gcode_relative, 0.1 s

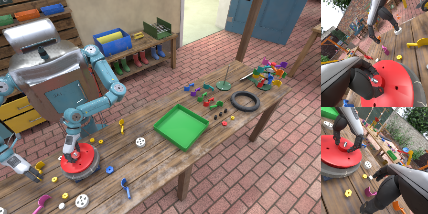R 497 -291 152, 0 1 -100, 94 33 0, 80, tips 15 -1 125, 24 95 126, 7 94 125. L 509 -100 133, 0 1 -100, -70 72 0, 30, tips 15 -23 124, 24 -68 126, 6 -69 125. Base. Camera 1154 19 946, -58 38 -72, 59 81 -4

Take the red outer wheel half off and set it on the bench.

T2 G91 G1 X0.0 Y0.0 Z9.7 A0.0 B0.0 C0.0 S15.7
